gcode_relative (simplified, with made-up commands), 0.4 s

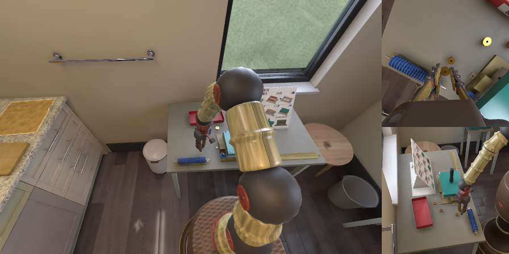R 525 -30 70, -1 0 -100, 40 -91 0, 23. Base. Camera 49 171 951, 58 -16 -80, -27 -96 0

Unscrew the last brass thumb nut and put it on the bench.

G91 G1 X25.1 Y44.0 Z-29.2 A-0.3 B-0.2 C-15.4 S13.5
